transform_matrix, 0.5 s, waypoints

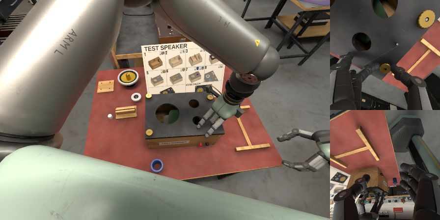R 363 -371 964, -6 57 -82, -99 -11 -1, 70, tips 0 -45 145, 23 44 147, 0 43 147, -23 43 147. L 433 -128 964, 0 0 -100, 75 -66 0, 20, tips 0 20 144, 23 -78 145, 0 -18 145, -23 -78 145. Base. Camera 122 11 1473, 52 12 -85, 23 -97 0
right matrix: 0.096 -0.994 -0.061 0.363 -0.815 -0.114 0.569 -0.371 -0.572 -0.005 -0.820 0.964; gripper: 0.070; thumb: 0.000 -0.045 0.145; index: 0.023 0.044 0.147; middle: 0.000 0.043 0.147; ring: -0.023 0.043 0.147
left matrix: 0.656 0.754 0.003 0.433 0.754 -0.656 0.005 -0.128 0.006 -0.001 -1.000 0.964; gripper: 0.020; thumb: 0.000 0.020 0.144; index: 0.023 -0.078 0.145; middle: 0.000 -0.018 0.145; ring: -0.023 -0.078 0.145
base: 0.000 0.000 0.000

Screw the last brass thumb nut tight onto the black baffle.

right matrix: 0.096 -0.994 -0.061 0.363 -0.815 -0.114 0.568 -0.371 -0.571 -0.005 -0.821 0.963; gripper: 0.071; index: 0.023 0.043 0.147; ring: -0.023 0.044 0.147
left matrix: 0.983 -0.184 0.004 0.434 -0.185 -0.983 0.010 -0.127 0.002 -0.010 -1.000 0.962; gripper: 0.006; thumb: 0.000 0.000 0.136; middle: 0.000 0.010 0.132; ring: -0.023 -0.079 0.145
